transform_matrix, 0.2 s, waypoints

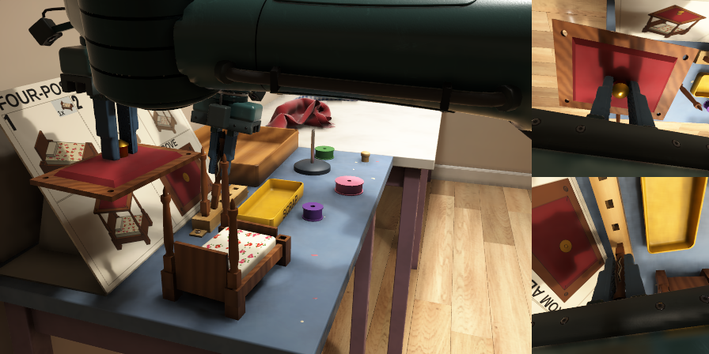R 617 -151 96, 10 15 -98, -98 -15 -12, 12. L 580 119 211, 1 0 -100, 0 -100 0, 21. Base. Camera 136 566 391, 45 -83 -34, -88 -48 0
right matrix: 0.167 -0.981 0.096 0.617 -0.978 -0.152 0.146 -0.151 -0.128 -0.118 -0.985 0.096; gripper: 0.012
left matrix: 1.000 0.002 0.010 0.580 0.002 -1.000 0.001 0.119 0.010 -0.001 -1.000 0.211; gripper: 0.021
base: 0.000 0.000 0.000

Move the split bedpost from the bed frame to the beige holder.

right matrix: 0.166 -0.982 0.089 0.617 -0.980 -0.154 0.128 -0.151 -0.112 -0.108 -0.988 0.095; gripper: 0.000
left matrix: 1.000 0.002 0.010 0.580 0.002 -1.000 0.002 0.119 0.010 -0.002 -1.000 0.212; gripper: 0.009
